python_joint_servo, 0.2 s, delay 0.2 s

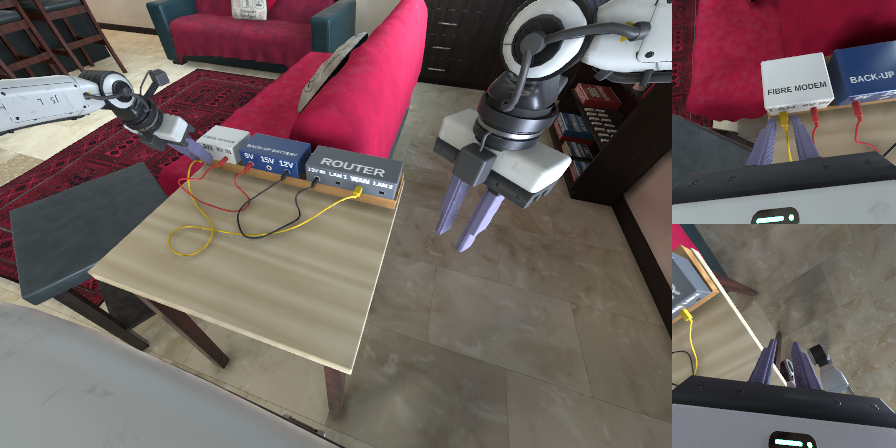R joints 121 13 -117 89 -58 74 -80, 460 -41 158, 0 0 -100, -59 -81 0, 29. L joints 101 70 -120 66 -75 44 -6, 588 586 55, 51 2 -86, 4 -100 0, 30. Torso joints 236. Base. Camera 143 29 483, 62 24 -75, 37 -93 0
right.servo_j([2.114, 0.225, -2.049, 1.551, -1.011, 1.290, -1.403])
right.gripper.move(0.029)
left.servo_j([1.766, 1.222, -2.087, 1.148, -1.310, 0.766, -0.106])
left.gripper.move(0.030)
torso.move(0.236)
base.move(0.000, 0.000, 0.000)

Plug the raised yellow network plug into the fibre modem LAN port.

right.servo_j([2.115, 0.226, -2.049, 1.552, -1.011, 1.290, -1.402])
left.servo_j([1.797, 1.248, -2.088, 1.183, -1.338, 0.789, -0.086])
base.move(0.000, 0.000, -0.001)
